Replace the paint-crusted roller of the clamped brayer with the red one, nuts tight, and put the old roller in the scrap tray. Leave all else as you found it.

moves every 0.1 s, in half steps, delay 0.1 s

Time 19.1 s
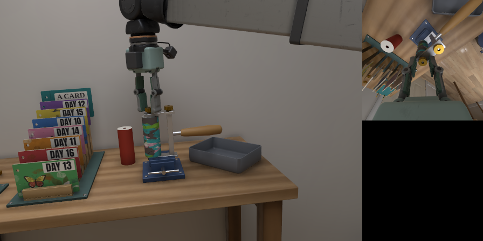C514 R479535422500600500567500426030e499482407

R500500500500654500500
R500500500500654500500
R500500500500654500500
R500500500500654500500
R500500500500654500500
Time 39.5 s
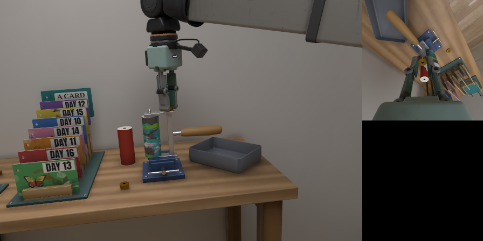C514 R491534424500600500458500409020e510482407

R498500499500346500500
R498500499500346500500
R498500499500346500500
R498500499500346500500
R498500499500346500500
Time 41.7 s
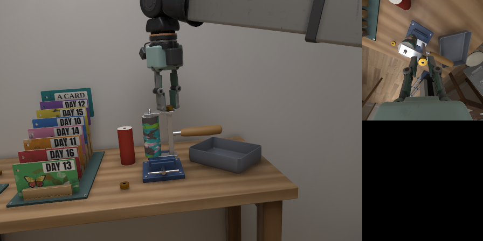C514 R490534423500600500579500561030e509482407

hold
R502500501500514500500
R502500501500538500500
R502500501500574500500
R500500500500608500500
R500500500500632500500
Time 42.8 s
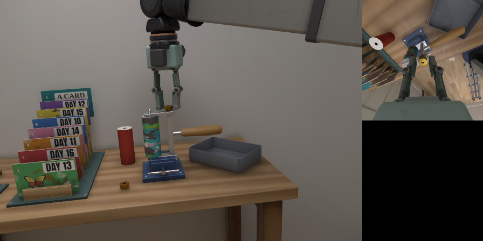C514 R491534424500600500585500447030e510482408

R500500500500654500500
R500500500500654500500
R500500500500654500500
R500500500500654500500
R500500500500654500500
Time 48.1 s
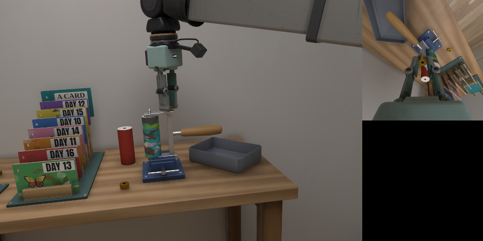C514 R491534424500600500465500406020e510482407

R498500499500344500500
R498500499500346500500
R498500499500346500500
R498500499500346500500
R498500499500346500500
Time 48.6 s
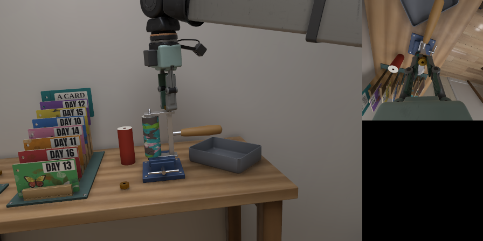C514 R491534424500600500563500422020e510482407

R498500499500346500500
R498500499500346500500
R498500499500346500500
R501500498500356500500
R501500498500374500500
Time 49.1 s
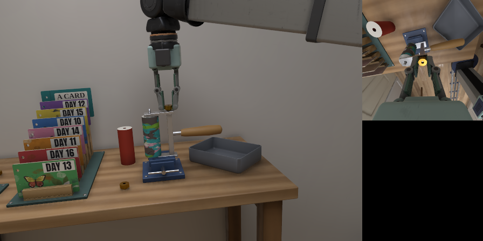C514 R491534424500600500599500515020e510482407

R501500498500406500500
hold
hold
hold
hold
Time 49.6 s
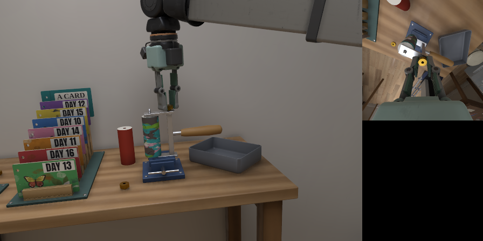C514 R491534424500600500579500561020e510482407

hold
hold
R501500498498500499510
hold
hold
R500500500
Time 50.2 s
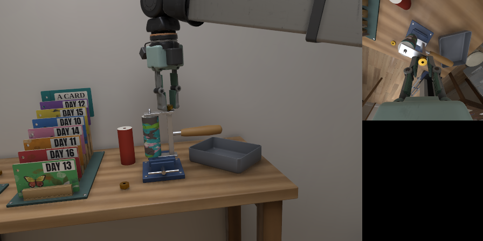C514 R491534423500600500579500561030e510482407

hold
hold
R500500500500514500500
R500500500501538498500
R500500500501574498500
R500500500500608500500
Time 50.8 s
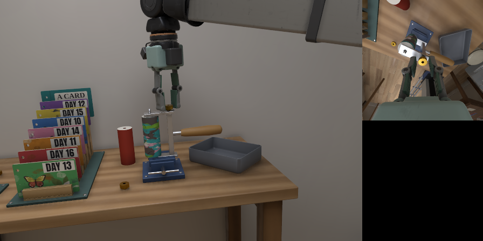C514 R491534423500600500585500553030e509482408

R500500500502632501500
R500500500502646501500
R500500500500652500500
R500500500500654500500
R500500500500654500500
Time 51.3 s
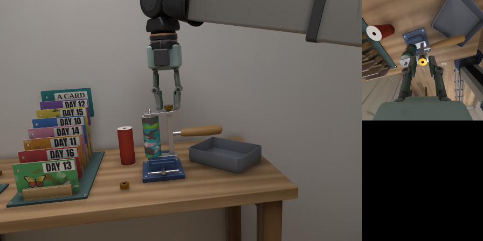C514 R491534423500600500594500466030e510482407

R500500500500654500500
R500500500500654500500
R500500500500654500500
R500500500500654500500
R500500500500654500500
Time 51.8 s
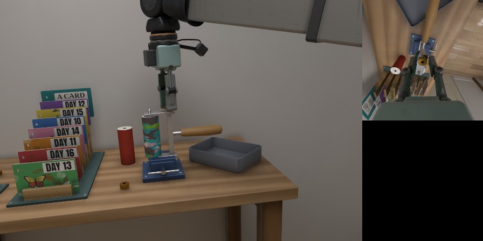C514 R491534423500600500518500402030e510482407

R500500500500654500500
R500500500500654500500
R500500500500654500500
R500502500500654500500
R500502500500654500500
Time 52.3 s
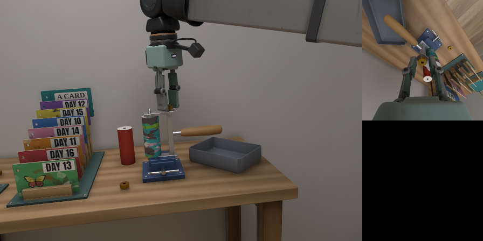C514 R491534423500600500425500434030e509482407

R500502500500654500500
R500500500500654500500
R500500500500654500500
R500500500500654500500
R500500500500654500500
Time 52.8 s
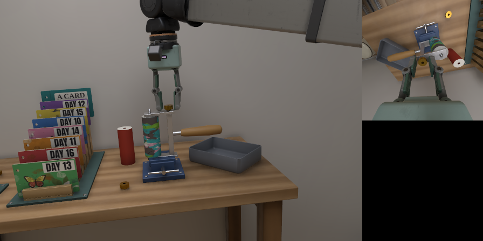C514 R491534423500600500405500532030e509482407

R500500500500654500500
R500500500500654500500
R500500500500654500500
R500500500502654501500
R500500500502644501500
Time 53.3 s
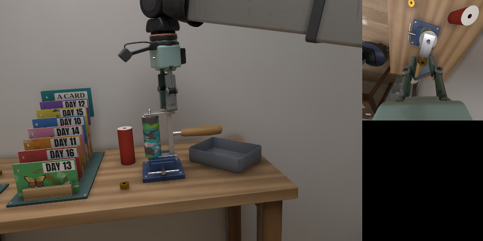C514 R491534423500600500479500598030e509482407

R500500500500624500500
R500500500500592500500
R500500500500556500500
hold
hold
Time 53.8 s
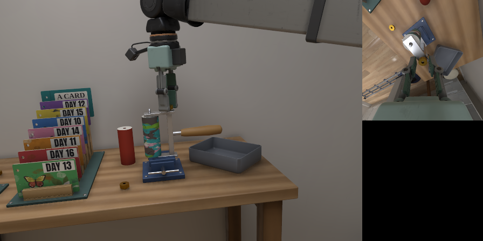C514 R491534423500600500547500588030e510482407

hold
hold
hold
R500500500500500500470
hold
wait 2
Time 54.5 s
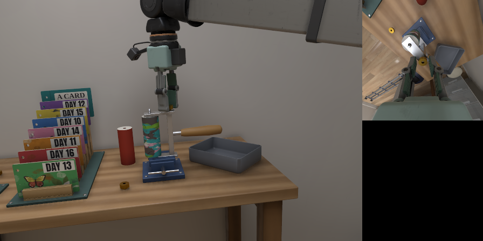C514 R491534423500600500549500587025e510482407

hold
hold
R500500500500486500500
R500500500500460500500
R500500500500426500500
R500500500500392500500
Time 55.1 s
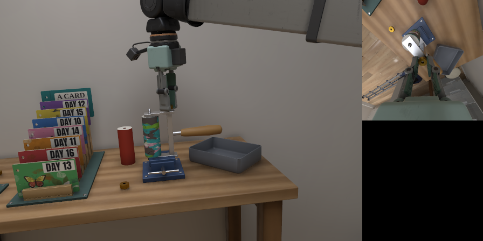C514 R491534424500600500539500592020e510482407

R500500500500368500500
R500500500500354500500
R500500500500348500500
R500500500500346500500
R500500500500346500500
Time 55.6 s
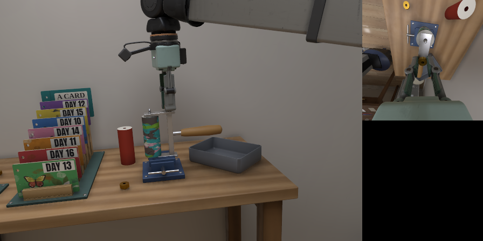C514 R491534424500600500452500588020e510482407

R498500499501346498500
R498500499501346498500
R500500500500346500500
R500500500500346500500
R500500500498346499500
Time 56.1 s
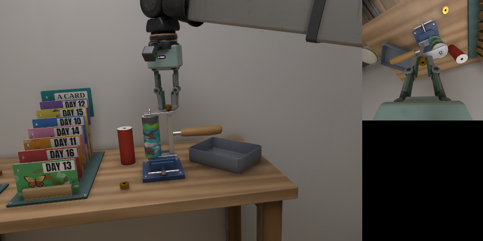C514 R491534424500600500400500503020e510482407

R500500500500346500500
R500500500500346500500
R500500500500346500500
R500500500500346500500
R500500500500346500500
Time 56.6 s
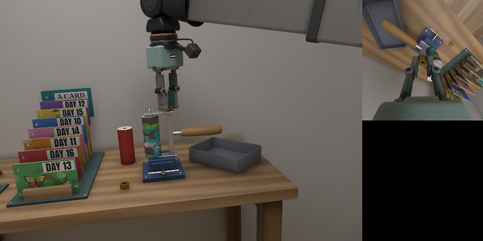C514 R491534424500600500438500422020e510482407

R500500500500346500500
R500500500500346500500
R500500500500344500500
R500500500500344500500
R500500500500346500500
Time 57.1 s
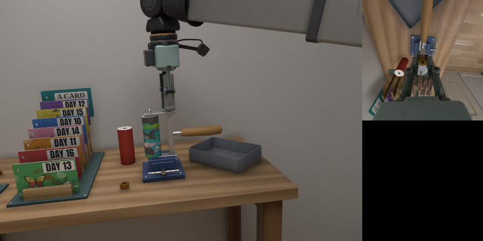C514 R491534424500600500546500411020e510482408

R500500500500346500500
R500500500500346500500
R500500500500346500500
R500500500500346500500
R500500500500356500500
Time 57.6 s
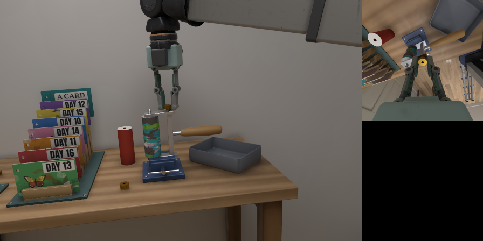C514 R491534424500600500600500494020e509482407

R500500500500376500500
R500500500500408500500
R500500500500444500500
hold
hold
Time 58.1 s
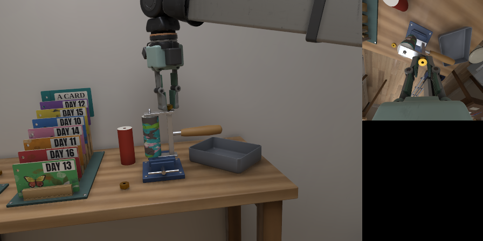C514 R491534424500600500581500559020e510482407

hold
hold
hold
R500500500500500500510
hold
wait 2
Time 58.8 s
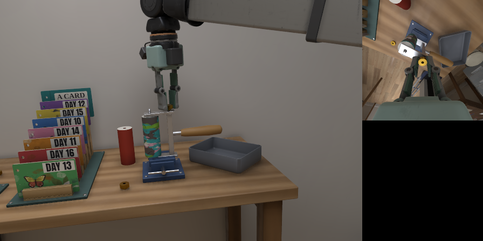C514 R491534424500600500579500561024e510482407

hold
hold
R500500500500512500500
R500500500500534500500
R500500500500566500500
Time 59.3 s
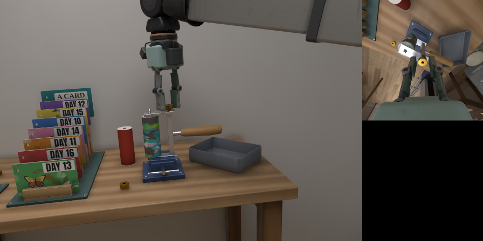C514 R491534424500600500582500557030e510482407

R500500500500600500500
R500500500500626500500
R500500500500640500500
R500500500500646500500
R500500500500648500500
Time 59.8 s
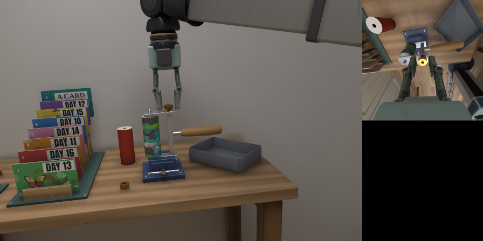C514 R491534424500600500598500481030e510482407

R500500500500648500500
R500500500500650500500
R500500500500650500500
R500500500500650500500
R500500500500650500500
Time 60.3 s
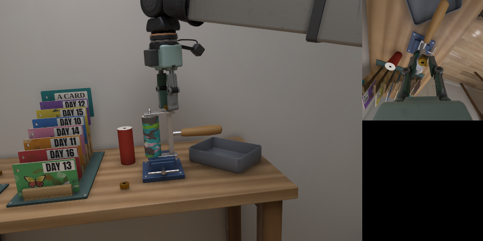C514 R491534424500600500537500407030e510482407

R500500500500650500500
R500500500500650500500
R500502500500648500500
R500502500500648500500
R500502500500648500500
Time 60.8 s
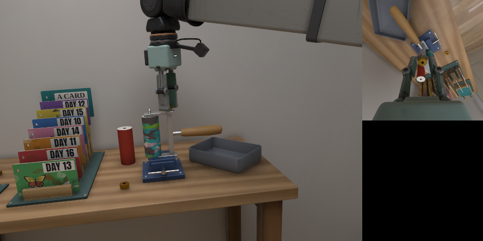C514 R491534424500600500441500419030e510482407

R500500500500650500500
R500500500500650500500
R500500500500638500500
R500500500500616500500
R500500500500584500500
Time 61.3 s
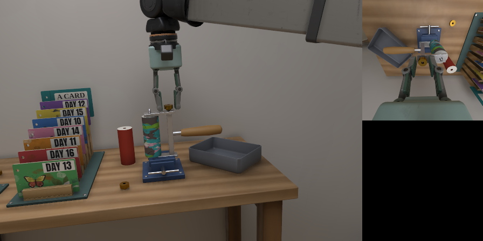C514 R491534423500600500400500502030e509482407

hold
hold
R500500500500508500500
hold
hold
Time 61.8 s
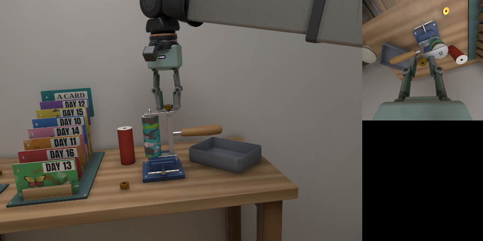C514 R491534423500600500403500523030e509482407

hold
R500500500500500500470
hold
hold
hold
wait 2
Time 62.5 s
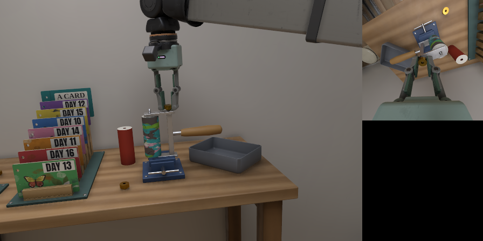C514 R491534423500600500403500523020e509482407

R500500500500486500500
R500500500500462500500
R500500500500428500500
R500500500500394500500
R500498500500368500500
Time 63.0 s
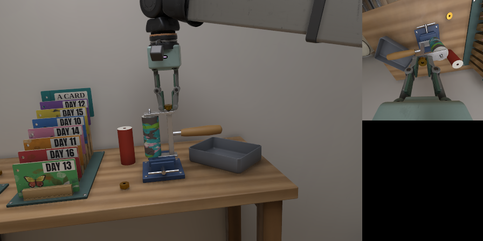C514 R491534423500600500400500492020e509482407

R500498500500354500500
R500498500500348500500
R500498500500346500500
R500498500500346500500
R500498500500346500500
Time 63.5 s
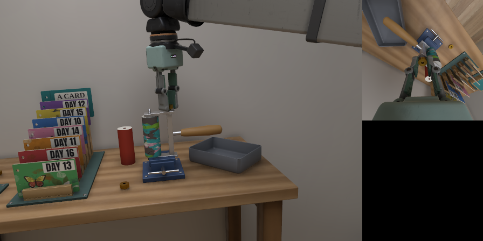C514 R491534424500600500444500417020e510482407

R500498500500346500500
R500496500500346500500
R500496500500346500500
R500496500500346500500
R500496500500346500500
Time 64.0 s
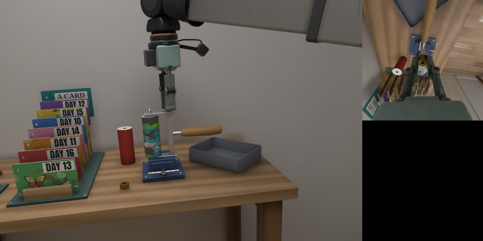C514 R491534424500600500552500415020e510482407

R500496500500346500500
R500496500500346500500
R500496500500346500500
R500496500500356500500
R500496500500376500500
